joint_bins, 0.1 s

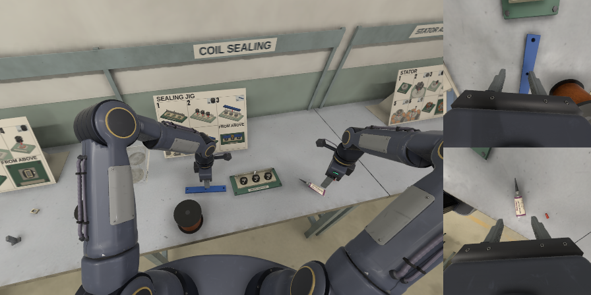R joints 29 29 4 95 -26 50 -62, 443 -414 107, 0 0 -100, 80 -60 0, 60. L joints -10 54 10 95 -40 45 -39, 479 61 41, -1 0 -100, -100 -6 1, 49. Torso joints 531. Base. Head 0 49. Camera 52 -1 742, 66 0 -75, 0 -100 0

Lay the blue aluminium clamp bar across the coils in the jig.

128 128 128 128 128 128 128 140 125 128 127 132 127 125 132 114 128 128 128 128 128 128
